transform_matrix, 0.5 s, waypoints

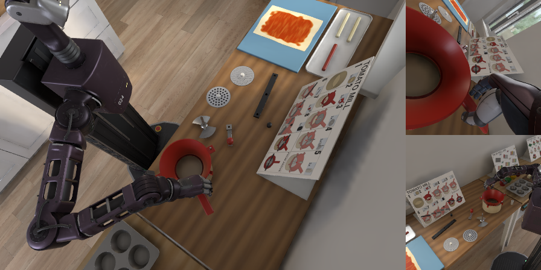R 451 -285 131, 23 -17 -96, 75 66 6, 35, tips 12 15 104, 18 63 106, 4 63 106, -11 63 102, -23 64 92. Base. Camera 593 -373 883, -21 34 -92, 97 20 -14
matrix: -0.625 0.747 0.227 0.451 0.728 0.663 -0.174 -0.285 -0.280 0.057 -0.958 0.131; gripper: 0.035; thumb: 0.012 0.015 0.104; index: 0.018 0.063 0.106; middle: 0.004 0.063 0.106; ring: -0.011 0.063 0.102; little: -0.023 0.064 0.092
base: 0.000 0.000 0.000

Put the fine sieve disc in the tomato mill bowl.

matrix: -0.625 0.747 0.228 0.447 0.728 0.663 -0.174 -0.282 -0.281 0.057 -0.958 0.170; gripper: 0.050; thumb: 0.013 0.008 0.104; index: 0.018 0.071 0.106; middle: 0.004 0.071 0.105; ring: -0.011 0.071 0.102; little: -0.023 0.073 0.092
